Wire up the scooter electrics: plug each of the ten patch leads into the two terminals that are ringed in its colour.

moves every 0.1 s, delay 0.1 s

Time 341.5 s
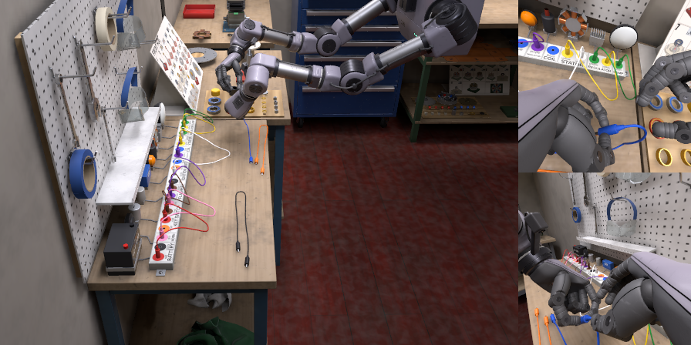C534 R473705687527571435419480445022t515528624i522566625m505566625r489540566l473538559e559683740 L478721677519563576584450520001t515465608i522444609m505455562r488457555l472460551e572681654

hold
hold
R504507497496503501500
R508514493492505503500
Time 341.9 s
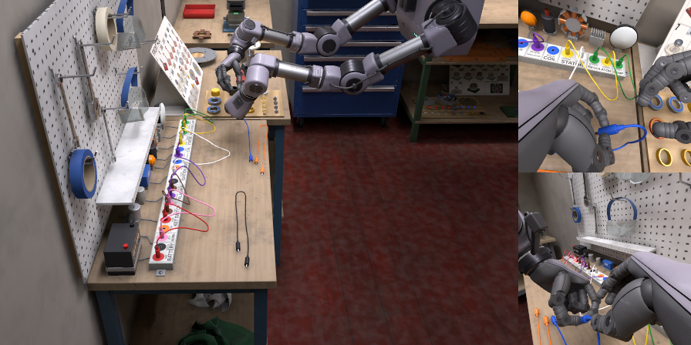C534 R473705687527571435419480445022t515528624i522566625m505566625r489540566l473538559e559683740 L478721677519563576584450520001t515465608i522444609m505455562r488457555l472460551e572681654

R511520490491505503500
R510518489493505503500
R506514489496503501500
R504510490t500501500i500499500m500499500
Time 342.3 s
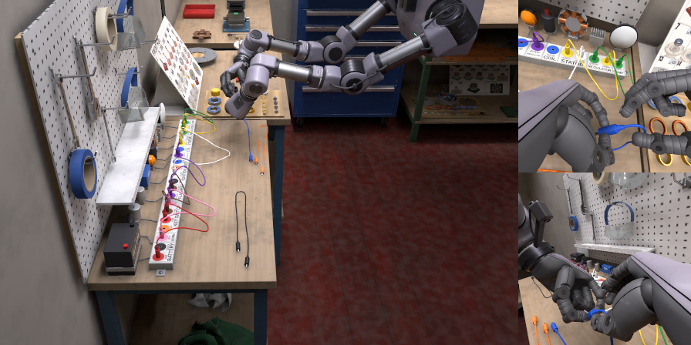C534 R476712683519565426417471453022t515528624i522566625m505565625r489540566l473538559e567692739 L478721677519563576584450520001t515465608i522444609m505455562r488457555l472460551e572681654

R502507492t500504500i500495500m500495500
R501506494
Rt500504500i500495500m500495500
Rt500504500i500495500m500495500
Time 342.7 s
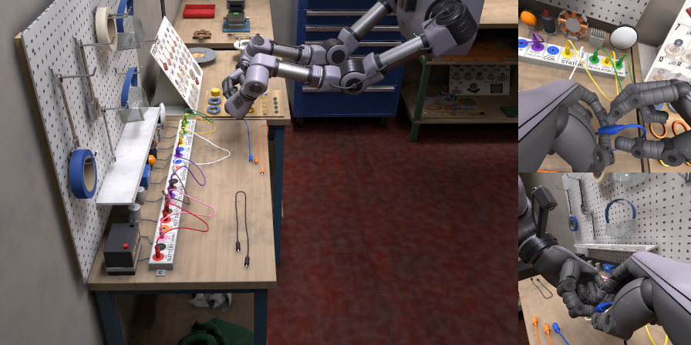C534 R477715680519564425416470454016t515531624i522562625m505562625r489540566l473538559e568693737 L478721677519563576584450520001t515465608i522444609m505455562r488457555l472460551e572681654

Rt500504500i500495500m500495500
Rt500504500i500495500m500495500
Rt500504500i499495500m500494500
Rt500499500i500499500m500495500
